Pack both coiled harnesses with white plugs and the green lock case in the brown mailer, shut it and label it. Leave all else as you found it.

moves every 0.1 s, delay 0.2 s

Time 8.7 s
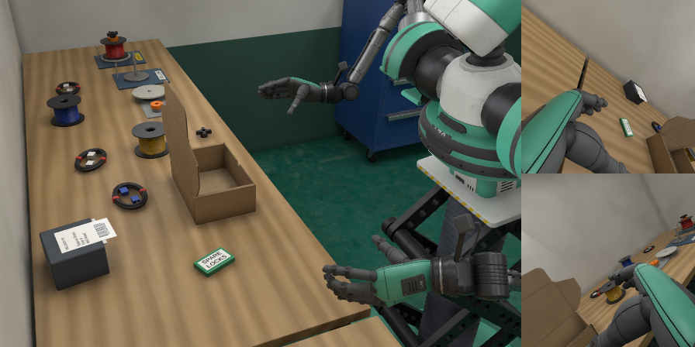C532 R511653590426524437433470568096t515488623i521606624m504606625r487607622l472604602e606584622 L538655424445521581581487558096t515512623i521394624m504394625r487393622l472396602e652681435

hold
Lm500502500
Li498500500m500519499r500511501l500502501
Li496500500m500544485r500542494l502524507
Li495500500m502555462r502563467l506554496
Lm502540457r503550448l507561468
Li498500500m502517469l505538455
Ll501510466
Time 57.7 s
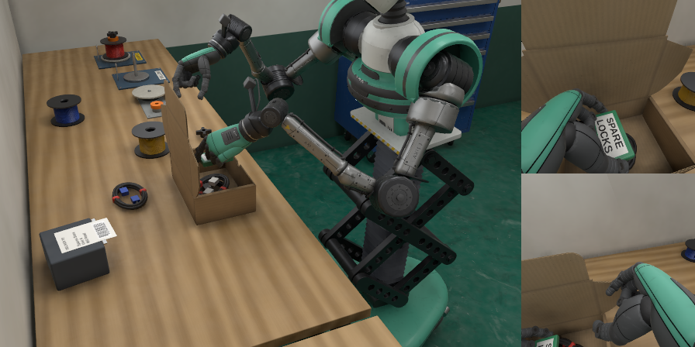C532 R449636568492575435400497508022t515521625i515573625m506544574r490540566l478539560e513662646 L470666533476582552592501540051t515498625i515409626m506455562r490457556l478458551e574670493

R459504515495492499500t500504500i500497500
R470507508497495499500t500504499i500495499
R481505504t500502500i500498500 L500499499500500499500
R492503501t500504499i500496499
R498501500500500500500t500499500i500501500 L501499500
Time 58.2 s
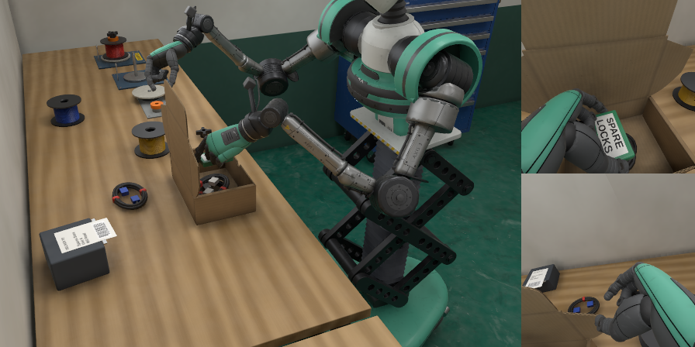C532 R431636575504571429400500495012t515528624i515566625m506544574r490540566l478539560e509658647 L469666533477582552592500540051t515498625i515409626m506455562r490457556l478458551e573670493

R500500500t500499500
hold
hold
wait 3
L501499500
hold
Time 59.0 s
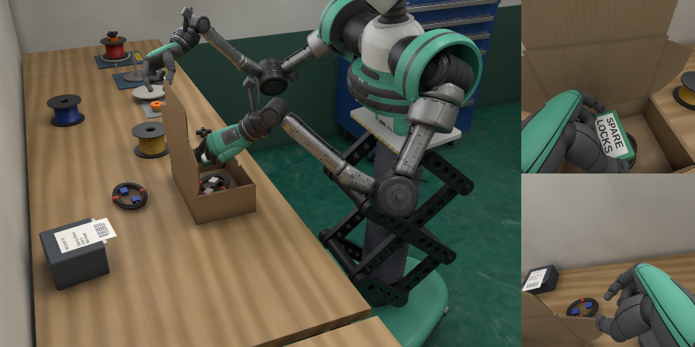C532 R431637575504571429400500495013t515528624i515566625m506544574r490540566l478539560e509658647 L470666533477582552592500540051t515498625i515409626m506455562r490457556l478458551e573670493

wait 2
L498505502
L495512504
L492522506500499500500
L490529507
L493531505
L498526502
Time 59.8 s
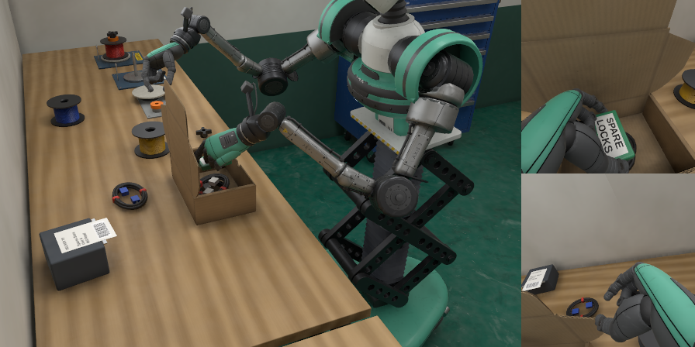C532 R431637575504571429400500495013t515528624i515566625m506544574r490540566l478539560e509658647 L467672535477582552591500541051t515498625i515409626m506455562r490457556l478458551e574672496

L500519500
L501514500t499487501i501513501
L500507500t500496500i501504500
L500503500t500501500i500499500
Lt501501500
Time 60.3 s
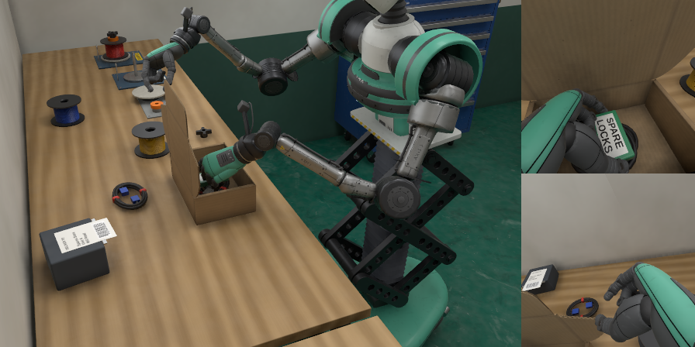C532 R431637575504571429400500495013t515528624i515566625m506544574r490540566l478539560e509658646 L466683535477582552591500541051t515498625i515409626m506455562r490457556l478458551e577674497

Lt500502500i499498500
Lt500502500i499498500
Lt500503500i500497500
Lt500503500i500497500m500501504r500502502l500501502
hold
Li500499500m500501505r500502503l501502503
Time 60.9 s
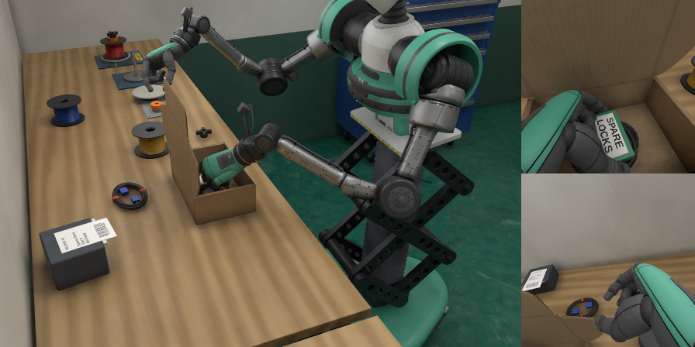C532 R431637575504571429400500495013t515528624i515566625m506544574r490540566l478539560e509658647 L466683535477582552591500541059t515503625i515403626m506456563r490458556l478459551e577674497

Lt500501500i500499500m500500506r500500505l501502503
Li500499500m500500506r500500505l501501505
Li500499500m500500505r500501503l500500504
Lr500500502
Lr500500502l500500502
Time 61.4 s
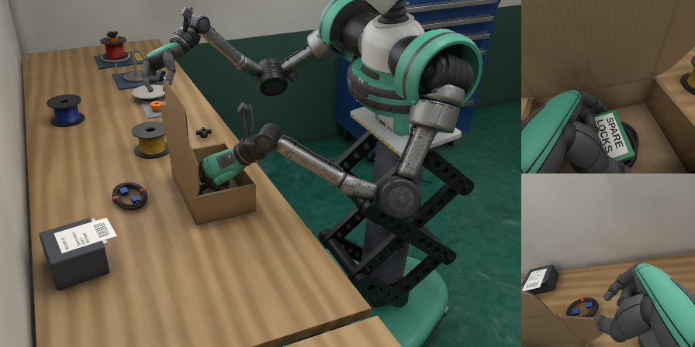C532 R431637575504571429400500495013t515528624i515566625m506544574r490540566l478539560e509658647 L466683535477582552591500541061t515505625i515401626m506456572r490460563l479461557e577674497

L500499500m500500501r500500502
L501493499r500500502
L503485497
L507473492
L511463487t500498500i500501500
L513457479501498502500t500492500i500507500
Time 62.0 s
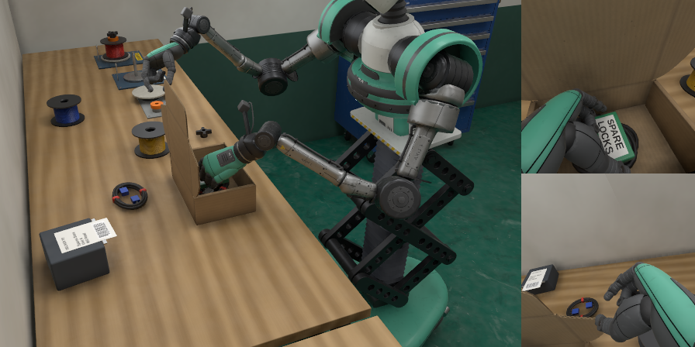C532 R431637575504571429400500495013t515528624i515566625m506544574r490540566l478539560e509658647 L467680535477582552591500541061t515505625i515401626m506457574r490460566l479461559e577673496

L514456474501497503500t500489500i500510500
L514458471501496503500t500489500i500510500
L513459471502495503500t500490500i500509500
L512460470503494503500t500490500i500509500
L512460469503494504500t500490500i500509500
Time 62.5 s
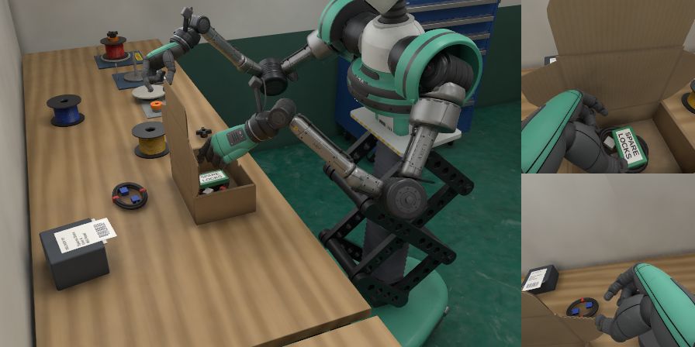C532 R431637575504571429400500495013t515528624i515566625m506544574r490540566l478539560e509658647 L473658523471580552589503546044t515493625i515412626m506457574r490460566l479461559e577669488

L510460466503493504500t500491500i500510500
L506463462504493503500t500491500i500512500
L496471457505493502500t500491500i500507500
L487482454506493501500t500497499i500507499
L480494455505494500500t500496499
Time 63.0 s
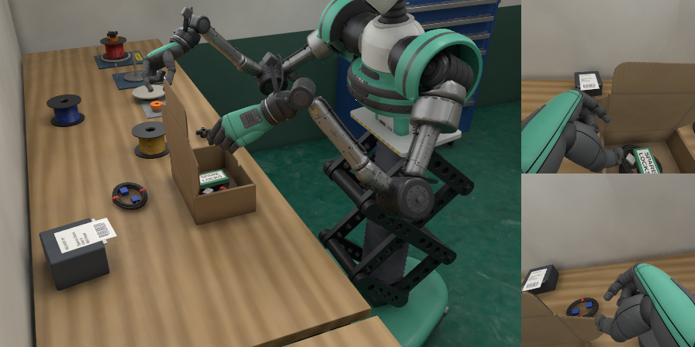C532 R431637575504571429400500495013t515528624i515566625m506544574r490540566l478539560e509658647 L477638505460575553583505556021t515479625i515428626m506457574r490460566l479461559e576664482

L477502460504495500500t500498499i500506499
L481505471502497500500t501492499i501510498m500500498r500500498l500500499
L488505482501498500500t500498500i500501500m500500501r500500501l501500500
L494502492t500497500i500503500m500499500r499500500
Lt499502501i499496501m500500501r500500501l500500501
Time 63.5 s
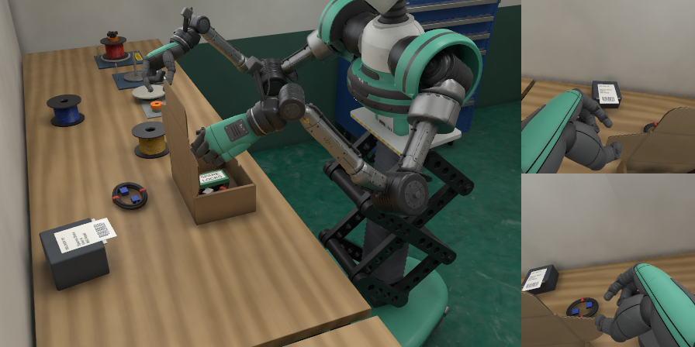C532 R431637575504571429400500495013t515528624i515566625m506544574r490540566l478539560e509658647 L468636486456571555578500563011t515473624i515436625m506457574r490460565l479461559e572660480

L500500501500500500500t500502501
hold
R501500499 L500501501i500498500
R503503497 L499503503
R505506494500501500500 L498507507500499500500
R507510491 L496511510
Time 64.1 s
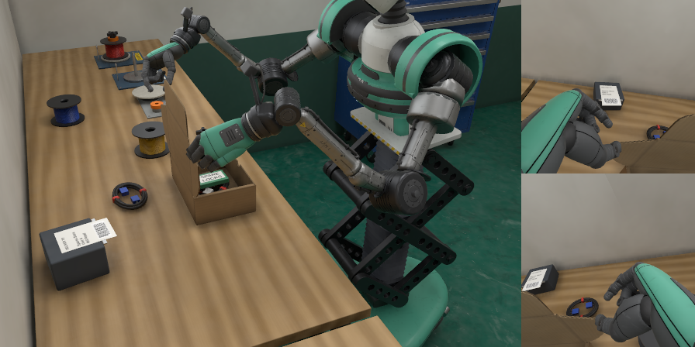C532 R431637575504571429400500495013t515528624i515566625m506544574r490540566l478539560e509658647 L466637484455571555577500563012t515473625i515435625m506457574r490460566l478461560e572660480

R508513489500501500500t500503500i500499500 L495514512500499500500t500496500i500502500
R507515488500501500500t500505500i500497500 L494515513t500494500i500504500
R506514487 L495515514t500494500i500504500
R505512488t500504500i500497500 L496512512t500495500i500504500
R504509491500501500500t500504500i500497500 L497509509500499500500t500495500i500504500
